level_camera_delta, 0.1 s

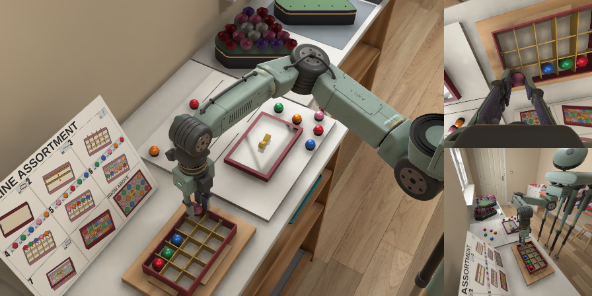R -61 1080 778, 1 100 0, -72 1 -70, 26. Base. Camera 1183, 0 75 66, 100 0 0

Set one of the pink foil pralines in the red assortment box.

R480510481500502501496 B500500500
